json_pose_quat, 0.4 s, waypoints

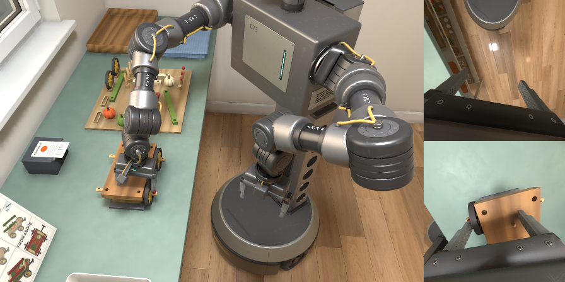R 610 -29 854, 12 -10 -99, 77 -62 16, 100. L 363 298 941, 0 0 -100, -41 91 0, 110. Base. Camera 789 675 1761, -39 -58 -72, -83 56 0
{"right": {"position": [0.610, -0.029, 0.854], "rotation": [0.072, 0.900, 0.428, 0.034], "gripper": 0.100}, "left": {"position": [0.363, 0.298, 0.941], "rotation": [0.001, -0.207, 0.978, -0.002], "gripper": 0.110}, "base": [0.000, 0.000, 0.000]}

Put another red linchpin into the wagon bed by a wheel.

{"right": {"position": [0.590, -0.066, 0.895], "rotation": [0.054, 0.919, 0.391, 0.027]}, "left": {"position": [0.364, 0.298, 0.941]}}
